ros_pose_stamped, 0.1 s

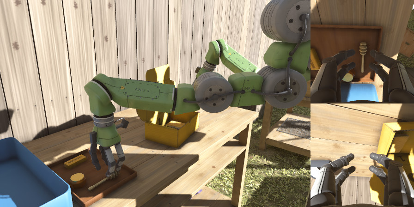R 480 -196 139, 37 1 -93, -2 100 0, 36, tips 18 -26 146, 18 26 146, -18 26 146, -18 -26 146. L 505 426 52, 0 -1 -100, -98 18 0, 34, tips 18 25 147, 18 -25 147, -18 -25 146, -18 25 147. Base. Camera 30 887 480, 51 -80 -32, -84 -54 0
right_pose: {position: {x: 0.4801, y: -0.1956, z: 0.1390}, orientation: {x: -0.008, y: 0.982, z: 0.004, w: 0.189}}
right_gripper: {position: 0.0362}
right_thumb: {thumb_x: 0.0179, thumb_y: -0.0263, thumb_z: 0.1461}
right_index: {index_x: 0.0184, index_y: 0.0258, index_z: 0.1465}
right_middle: {middle_x: -0.0184, middle_y: 0.0259, middle_z: 0.1462}
right_ring: {ring_x: -0.0184, ring_y: -0.0260, ring_z: 0.1463}
left_pose: {position: {x: 0.5046, y: 0.4257, z: 0.0523}, orientation: {x: 0.642, y: -0.767, z: 0.003, w: 0.003}}
left_gripper: {position: 0.0343}
left_thumb: {thumb_x: 0.0184, thumb_y: 0.0253, thumb_z: 0.1465}
left_index: {index_x: 0.0184, index_y: -0.0250, index_z: 0.1467}
left_middle: {middle_x: -0.0184, middle_y: -0.0250, middle_z: 0.1464}
left_ring: {ring_x: -0.0184, ring_y: 0.0253, ring_z: 0.1467}
base: {forward: 0.0000, left: 0.0000, turn_left: 0.000}

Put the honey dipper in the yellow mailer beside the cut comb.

right_pose: {position: {x: 0.4802, y: -0.1957, z: 0.1390}, orientation: {x: -0.008, y: 0.982, z: 0.004, w: 0.189}}
right_gripper: {position: 0.0365}
right_thumb: {thumb_x: 0.0179, thumb_y: -0.0264, thumb_z: 0.1461}
right_index: {index_x: 0.0184, index_y: 0.0261, index_z: 0.1465}
right_middle: {middle_x: -0.0184, middle_y: 0.0253, middle_z: 0.1464}
right_ring: {ring_x: -0.0184, ring_y: -0.0263, ring_z: 0.1463}
left_pose: {position: {x: 0.5057, y: 0.4264, z: 0.0252}, orientation: {x: 0.642, y: -0.767, z: 0.003, w: 0.001}}
left_thumb: {thumb_x: 0.0184, thumb_y: 0.0256, thumb_z: 0.1474}
left_index: {index_x: 0.0184, index_y: -0.0251, index_z: 0.1469}
left_middle: {middle_x: -0.0184, middle_y: -0.0252, middle_z: 0.1470}
left_ring: {ring_x: -0.0184, ring_y: 0.0256, ring_z: 0.1468}
base: {forward: 0.0001, left: 0.0000, turn_left: 0.000}
